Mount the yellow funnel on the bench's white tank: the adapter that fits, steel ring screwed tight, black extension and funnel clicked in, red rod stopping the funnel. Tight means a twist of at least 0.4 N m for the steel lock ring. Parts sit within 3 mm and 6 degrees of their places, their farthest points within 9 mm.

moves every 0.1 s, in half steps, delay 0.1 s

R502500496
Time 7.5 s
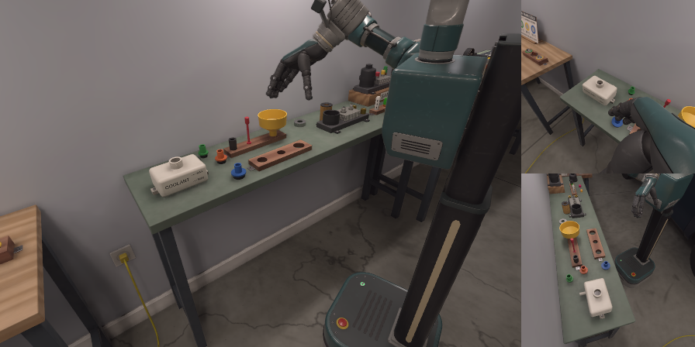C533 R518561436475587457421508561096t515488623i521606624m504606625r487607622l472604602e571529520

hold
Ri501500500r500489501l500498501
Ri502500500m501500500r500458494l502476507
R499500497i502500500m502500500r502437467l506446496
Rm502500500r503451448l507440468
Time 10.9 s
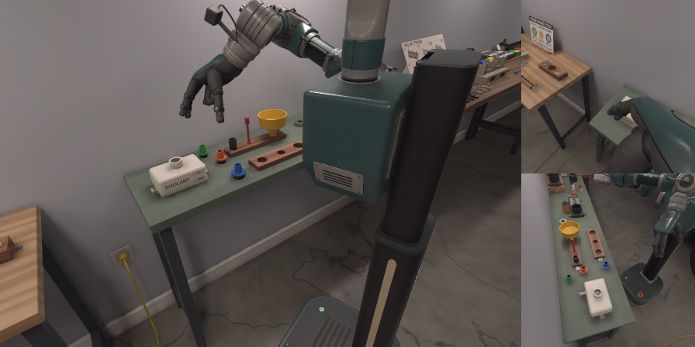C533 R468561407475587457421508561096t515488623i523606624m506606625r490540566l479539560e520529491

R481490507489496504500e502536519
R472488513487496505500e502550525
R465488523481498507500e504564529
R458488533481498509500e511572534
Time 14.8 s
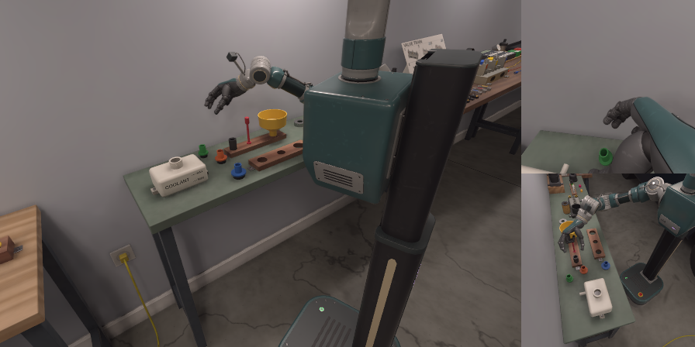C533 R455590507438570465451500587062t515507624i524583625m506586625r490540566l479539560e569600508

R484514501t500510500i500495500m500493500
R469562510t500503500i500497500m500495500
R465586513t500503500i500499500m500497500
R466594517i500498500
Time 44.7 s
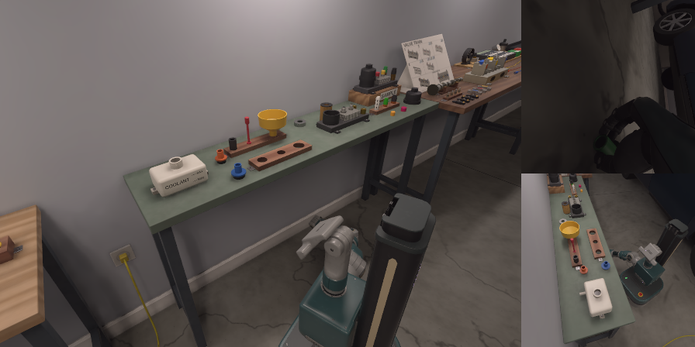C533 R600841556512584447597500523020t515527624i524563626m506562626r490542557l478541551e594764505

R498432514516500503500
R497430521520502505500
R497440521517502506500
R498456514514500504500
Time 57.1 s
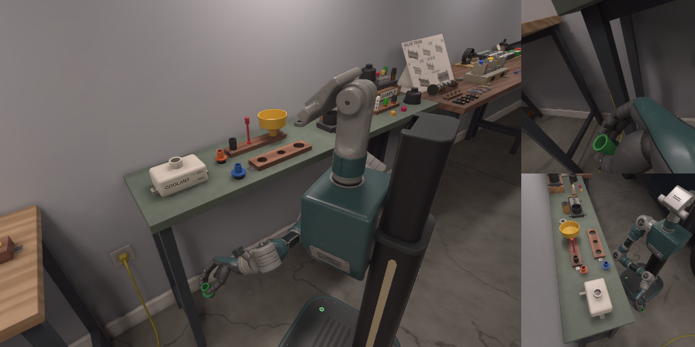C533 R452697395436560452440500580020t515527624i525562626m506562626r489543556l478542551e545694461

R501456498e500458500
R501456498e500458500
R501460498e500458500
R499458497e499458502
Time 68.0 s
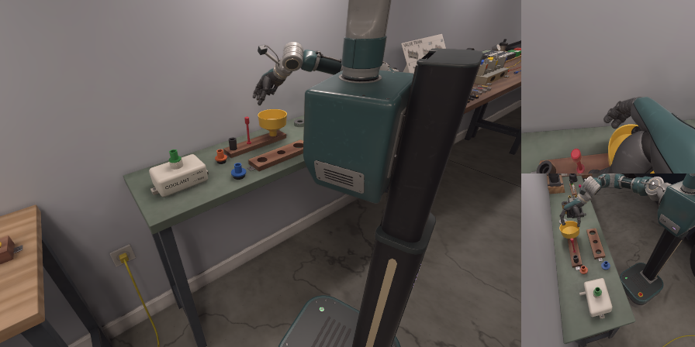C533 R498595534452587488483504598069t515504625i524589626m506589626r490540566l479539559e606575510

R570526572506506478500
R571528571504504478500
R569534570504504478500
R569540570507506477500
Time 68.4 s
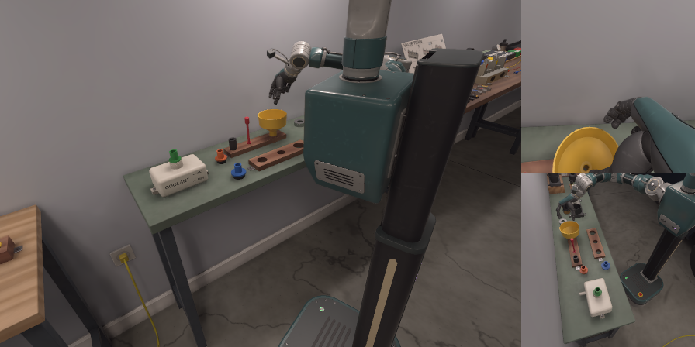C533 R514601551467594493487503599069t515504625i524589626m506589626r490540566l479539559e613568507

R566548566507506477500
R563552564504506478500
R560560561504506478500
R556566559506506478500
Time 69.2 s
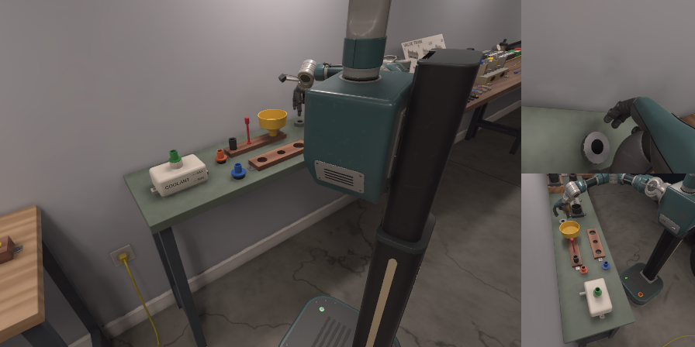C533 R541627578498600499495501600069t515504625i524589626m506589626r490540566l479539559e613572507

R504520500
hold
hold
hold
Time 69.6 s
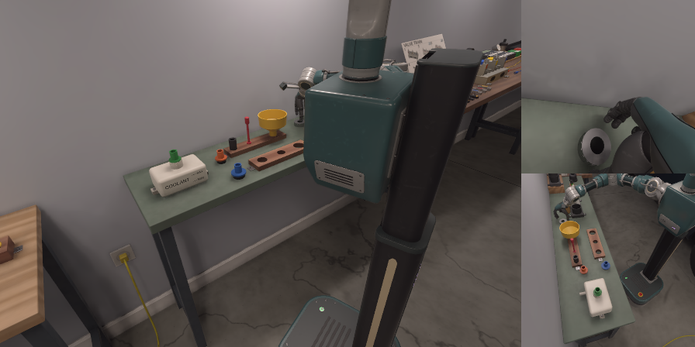C533 R543633580500600500496500600069t515504625i524589626m506589626r490540566l479539559e612574507

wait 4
R501510503
R502524505
R503534504e492508503
R503536499t500502500i500499500m500497500
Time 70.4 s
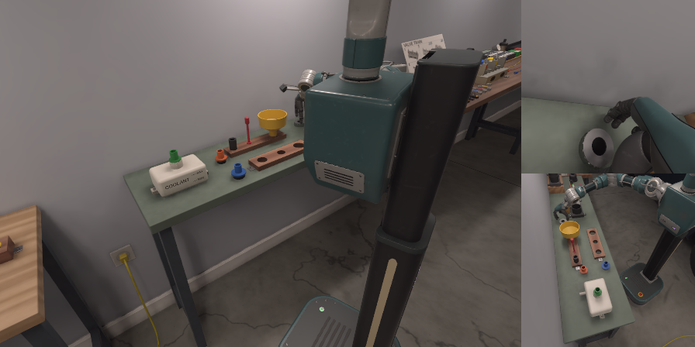C533 R543636581500600500496500600069t515504625i524589626m506589626r490540566l479539559e611575507

R501524498502502501500t500504500i500497500m500495500
R500512496t500504500
Rt500504500i500497500m500495500
R501498498t500504500i500496500m500494500
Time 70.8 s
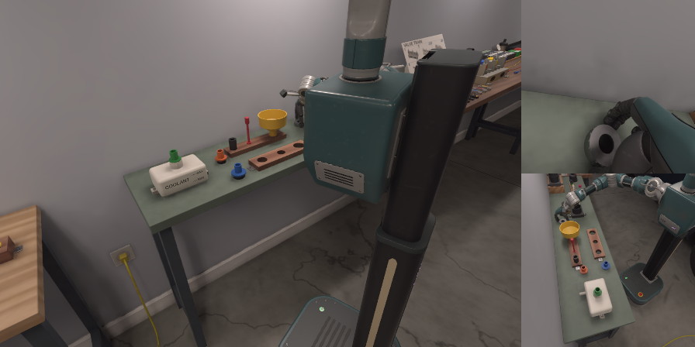C533 R543641581500600501497499600062t515508625i524586626m506584626r490540566l479539559e611576507

R501498498t500504500
Rt500504500i500496500m500494500
Rt500504500i500496500m500499500
Rt500499500i500496500
Ri500495500m500500499
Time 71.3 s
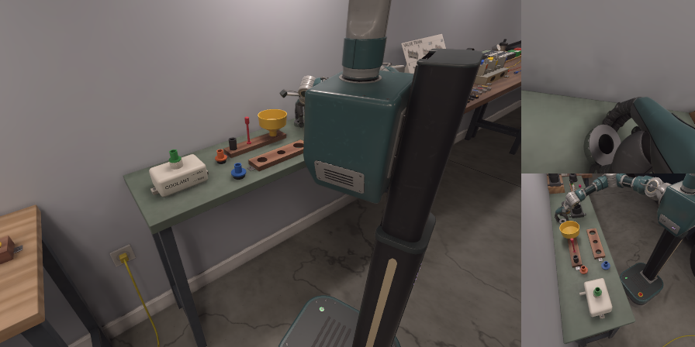C533 R543641581500600501497499600053t515511625i524581626m506579626r490540566l479539559e611576507

Ri500498500
Rt500507500m500496499r500500499
R501494498t501513499i499497499m500494499r500500497l500500498
R501490498t501517498i499494499m500492498l501500497
R501476498t501515498i499493499r500500497
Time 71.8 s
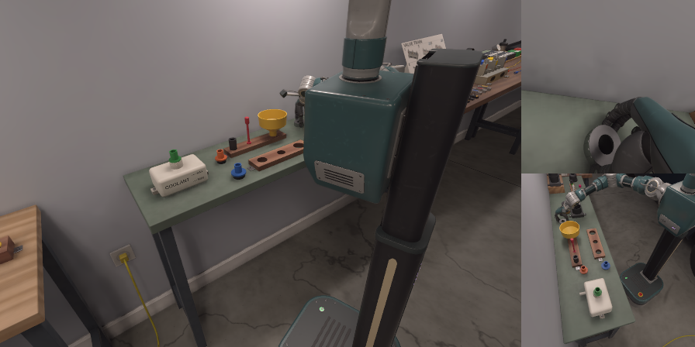C533 R543641581500600501497499600051t515512625i524579626m506578625r490540565l479539559e611576507

R500462496t500515498i500492499m500491498r500500497l501501497
R500458496r500500497
R500468496r500500497l500500498
R501480498r500501497l500500498
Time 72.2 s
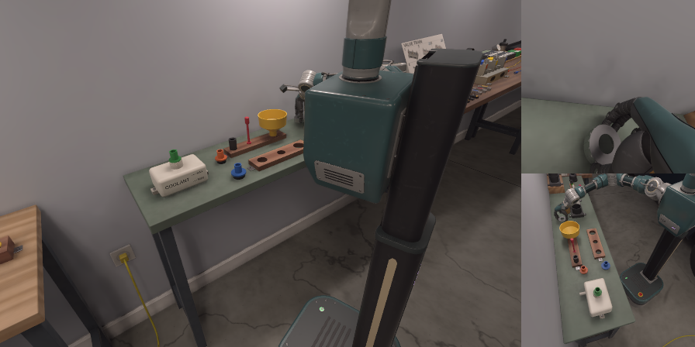C533 R543635581500600501497499600050t515513624i524578625m506578625r490540561l479540555e612574507

hold
Rr500501497l500501498
hold
R500496496
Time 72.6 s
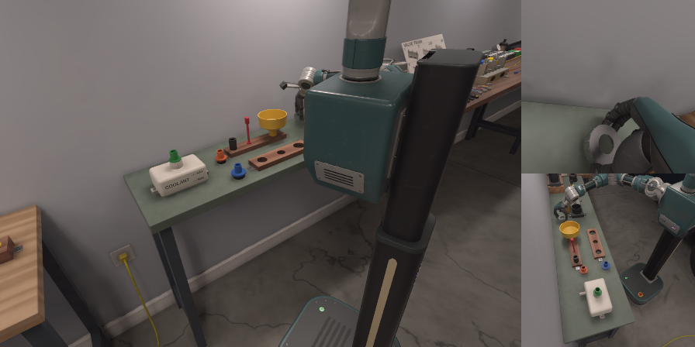C533 R543633581500600501497499600050t515513624i524578625m506578625r490541558l479540552e612573507

R500482496t501515498r500501499l500501499
R494464493500496500500
R481442478500488500500
R465428462500478500500r499501499
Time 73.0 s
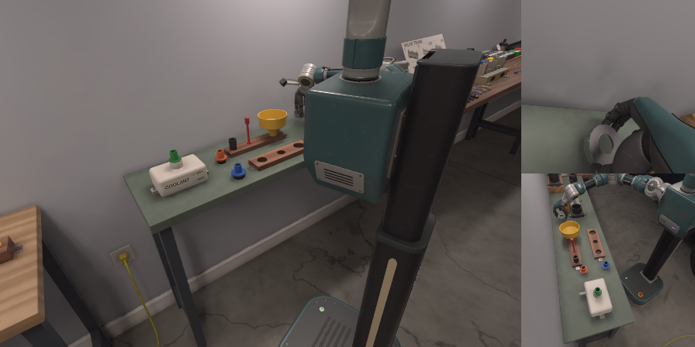C533 R542628580500600501495499600050t515513624i524578625m506578625r490542556l478541551e612572507

R451424449500470500500
R444430441500466500500
R439438436500464500500
R437442436500462500500
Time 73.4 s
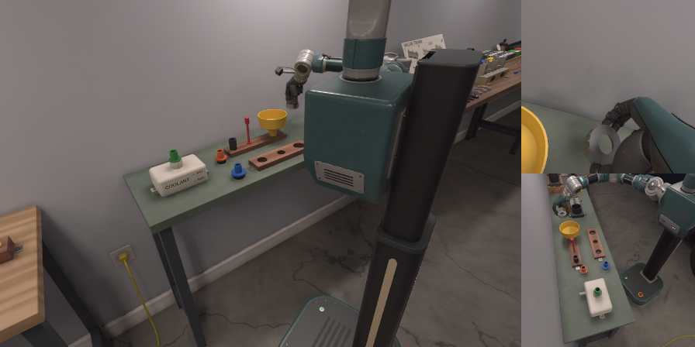C533 R531613570500600501473499596050t515513624i524578625m506578625r489542556l478541551e613569507

R435448432500462500500
R434452429500464500500
R430460428500464500500
R430464428500464500500
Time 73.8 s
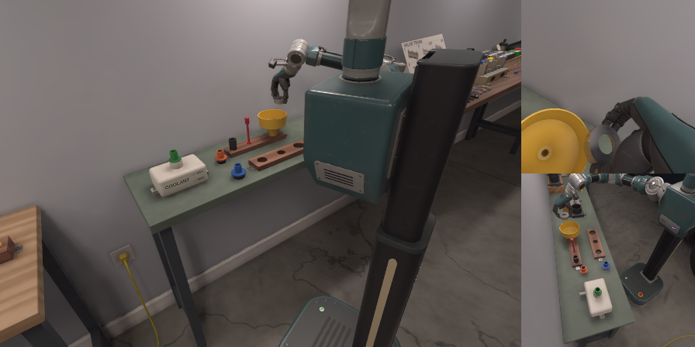C533 R517602555500600501448499585050t515513624i524578625m506578625r489542556l478541551e609571509

R430468428500464500500
R429472425500462500500
R429476425500462500500e448516513
R429478425500464500500
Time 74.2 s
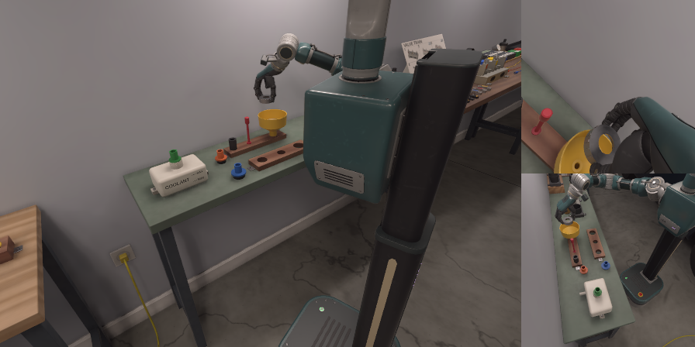C533 R501596540500600501426499568050t515513624i524578625m506578625r489542556l478541551e598577512

R429480425499464502500
R428482427499464502500
R428484427500464500500
R427486424500464500500
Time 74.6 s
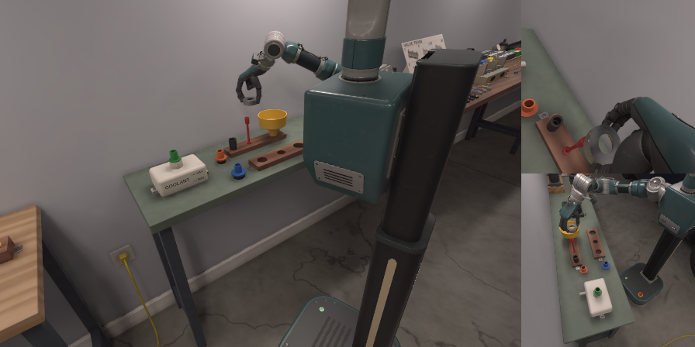C533 R486593525500600501411499546050t515513624i524578625m506578625r489542556l478541551e584580515

R427488424500464500500
R427488424502464501500
R429490425501462503500
R429494425499462502500
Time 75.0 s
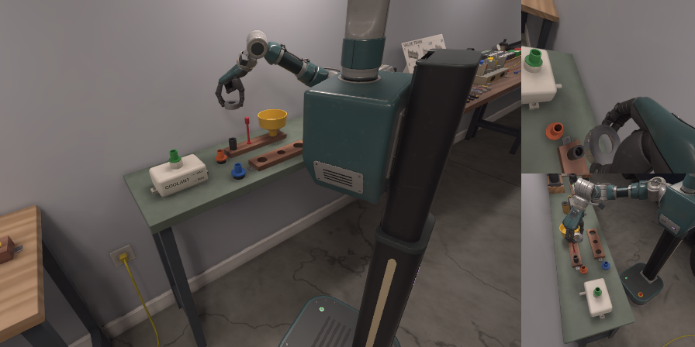C533 R470590509500600502402499520050t515513624i524578625m506578625r489542556l478541551e567583514

R427496424500464500500
R425498423500464500500
R427502424500464500500
R429508425500464500500
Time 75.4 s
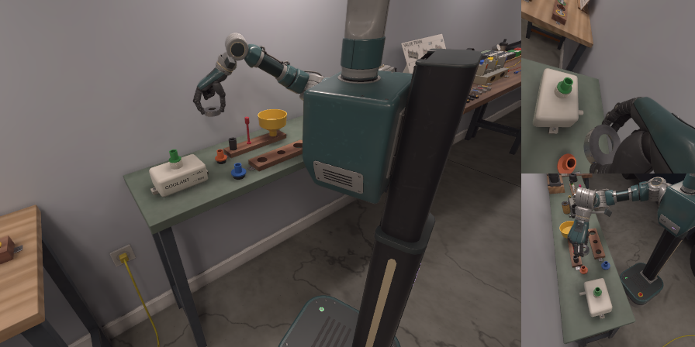C533 R454590493500600501400500492050t515513624i524578625m506578625r489542556l478541551e549583511

R429518425499464502500
R431524426501464503500
R432532429501464503500
R434540429500464500500
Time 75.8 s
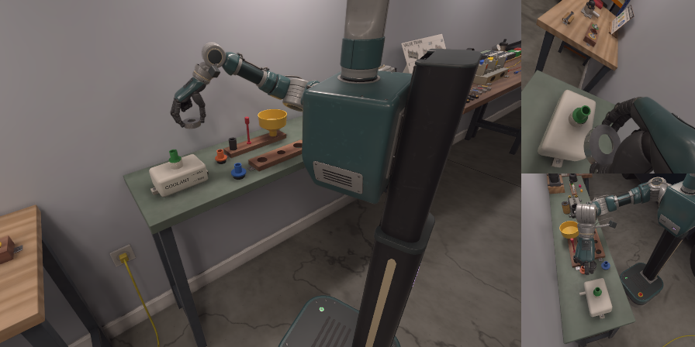C533 R439594478499600501406500466050t515513624i524578625m506578625r489542556l478541551e533584504

R436548433500466500500
R442548440500470500500
R463544461499480502500e469506472
R486534482501488503500
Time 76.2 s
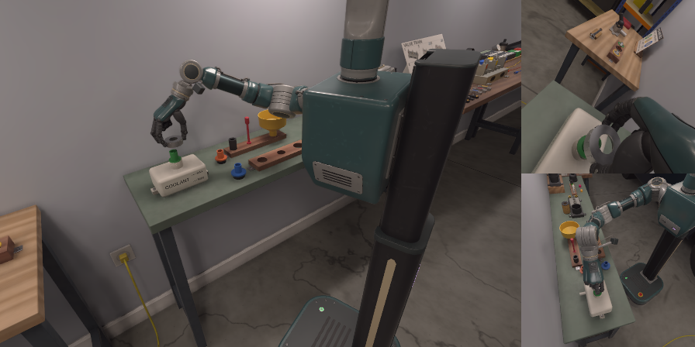C533 R425605465500600501417500444050t515513624i524578625m506578625r489542556l478541551e520586493

R500518496501480503500
R502506496499464502500
R499498497500446500500
R499498497500432500500
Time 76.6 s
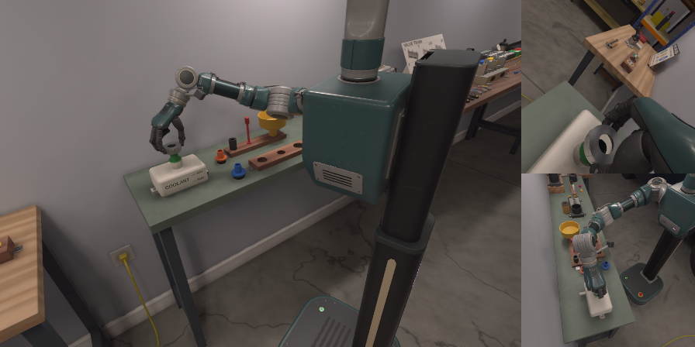C533 R425609464498600500430499428050t515513624i524578625m506578625r489542556l478541551e517586491

R500498496500424500500
R502498496501426503500
R502496496501438503500
R502498496502452501500
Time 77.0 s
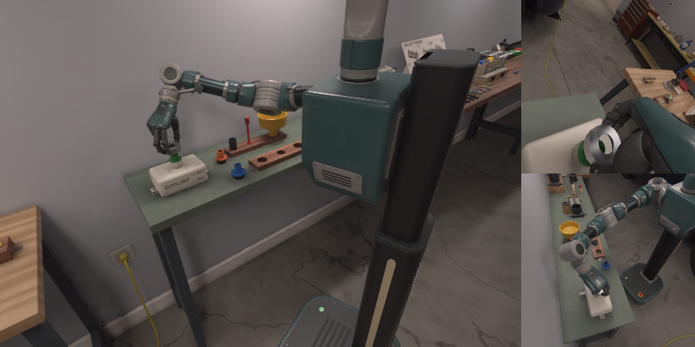C533 R424609464498600499476499403050t515513624i524578625m506578625r489542556l478541551e507579483

R502498496500474500500
hold
hold
R503498499503500499500
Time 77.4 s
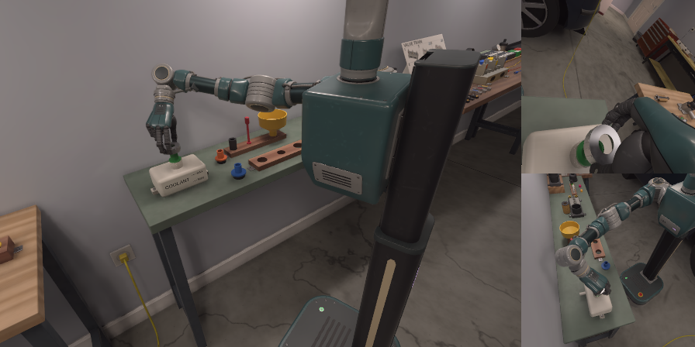C533 R424608464498600499492499400050t515513624i524578625m506578625r489542556l478541551e502573477

hold
hold
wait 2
R504500497
R504502497
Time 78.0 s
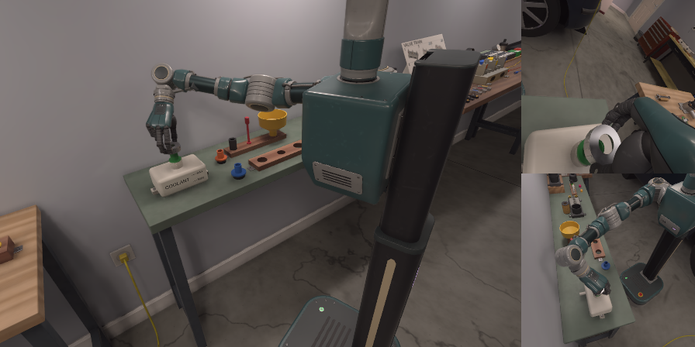C533 R424608464499600500492500400050t515513624i524578625m506578625r489542556l478541551e502573477

hold
hold
hold
R504504497
R503512499
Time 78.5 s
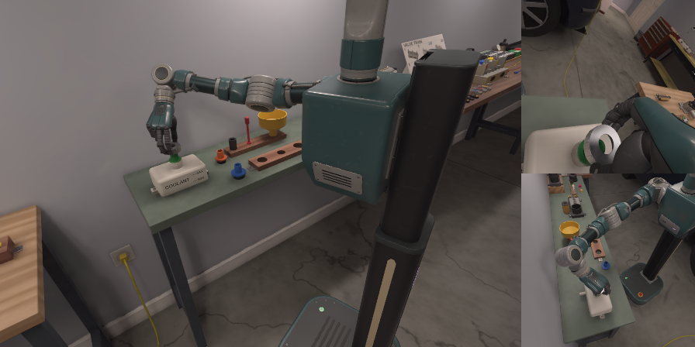C533 R424609464499600500492500400050t515513624i524578625m506578625r489542556l478541551e502573477

R503514499
R503514499
R503510499
R503508499
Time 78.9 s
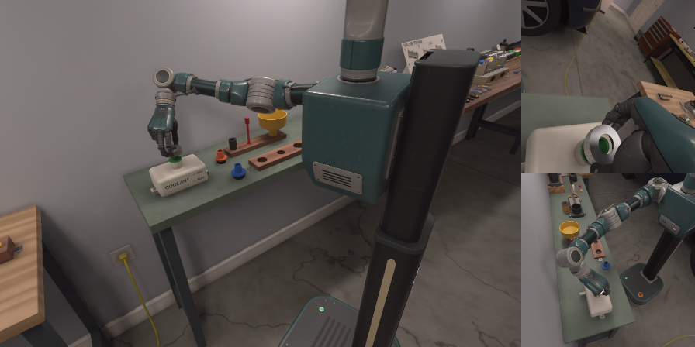C533 R425612465499600500492500400050t515513624i524578625m506578625r489542556l478541551e502575477

R502506496
R502510496
R502514496t502515498i498492499m500491498r500501500
R504516497
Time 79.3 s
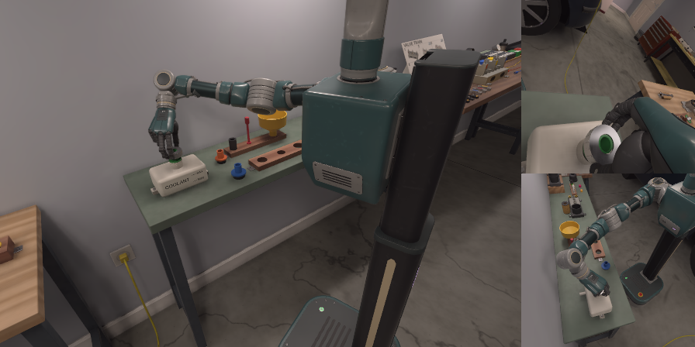C533 R425614465499600500492500400050t515513624i524578625m506578625r489542556l478541551e502576477

R504518497
R504518497
R502518496
R502514496
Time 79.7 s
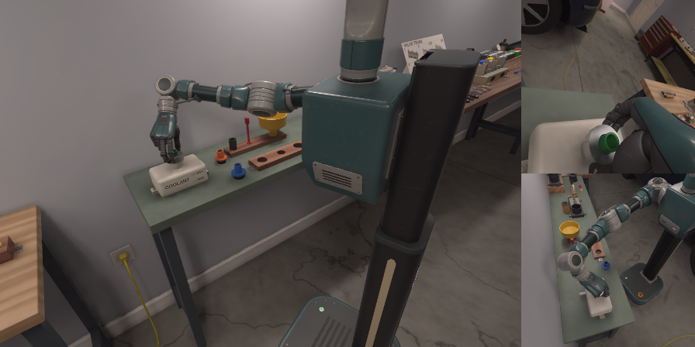C533 R425618465499600500492500400050t517512624i523578625m506577625r490543556l478541551e503578477

R502508496
hold
Rt499516498i500493499
hold
R504502497501504498500t499519498i499492499m500490498
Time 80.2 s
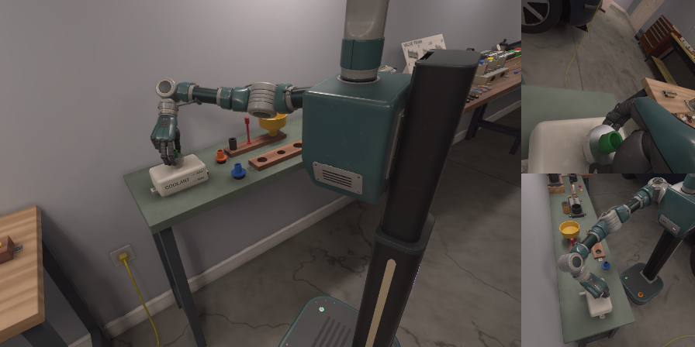C533 R425620465499600500492500400050t516512624i523578625m506577625r490543556l478541551e503578476

R504502497501526498500t501528495i499487498m500486496
R504504497500550500500t501530494i499486498m500485496
R503504499500578500500t502531493m500484495e565554559
R503502499501598498500t503531493
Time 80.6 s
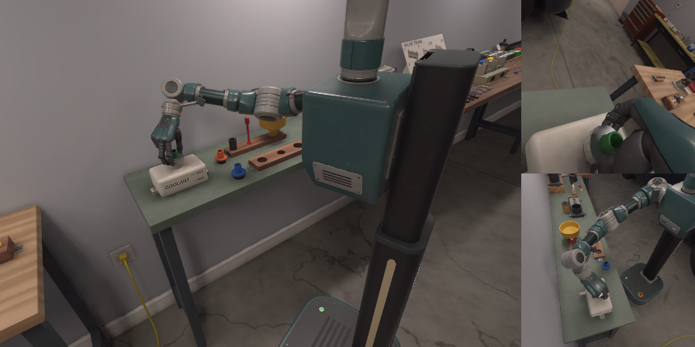C533 R425620465499600501468500405049t514513624i524577625m506577625r490543556l478541551e507583481

R503504499500606500500
R503504499500608500500e555548528
R504504497500608500500i498485497
R504504497498608499500
